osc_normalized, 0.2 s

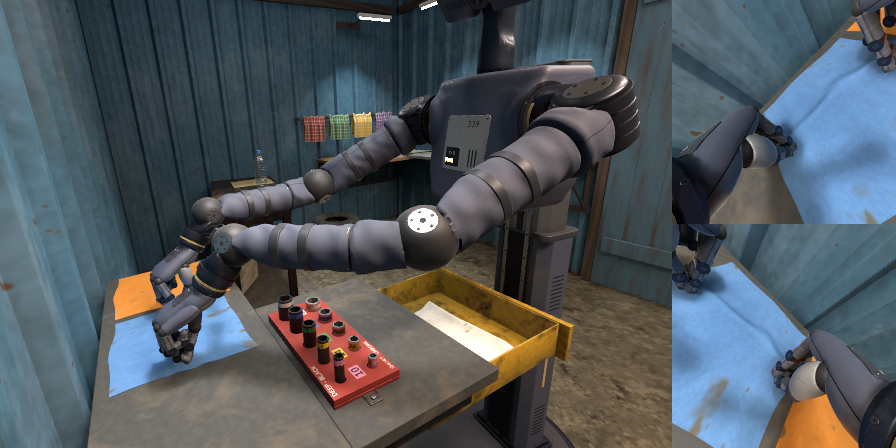R 739 -189 815, 2 1 -100, 95 31 2, 0, tips 16 39 123, 24 45 124, 7 44 124, -10 41 57, -22 41 51. L 720 2 815, 2 0 -100, -100 5 -2, 0, tips 15 -45 125, 25 -48 125, 6 -46 125, -10 -40 62, -21 -40 56. Base. Camera 656 609 1207, -35 -89 -29, -93 38 -5

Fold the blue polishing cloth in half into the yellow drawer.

[0.001, 0.000, 0.006, 0.000, 0.000, 0.000, 0.99, 0.000, 0.000, 0.000, 0.000, 0.000, 0.000, 0.000, 0.000, 0.000, -0.001, 0.013, -0.008, 0.000, 0.000, 0.000, 0.001, 0.001, 0.007, 0.000, 0.000, 0.000, 1.00, 0.000, 0.000, 0.000, 0.000, 0.000, 0.000, 0.000, 0.000, 0.000, 0.000, 0.000, -0.009, 0.003, 0.006, -0.003, 0.000, 0.000, 0.000]
